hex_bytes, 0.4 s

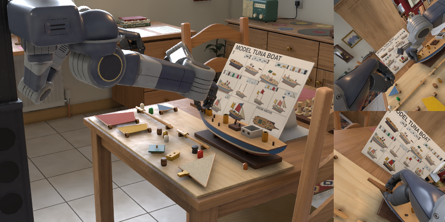R 122 547 1654, -1 100 4, 83 -2 55, 10, tips 16 36 124, 23 61 125, 7 61 125, -10 42 56, -22 42 51. L -105 389 1719, 33 94 10, -90 34 -27, 0, tips 15 -42 124, 24 -50 125, 6 -50 125, -10 -41 60, -22 -41 55. Base. Camera 651, 0 32 95, 100 1 0

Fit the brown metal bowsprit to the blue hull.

7FA808833800800800FFF800800800800800800800800800800800800800800800800800800800800800FF5800800800800800800800800800800800800800800800800800800
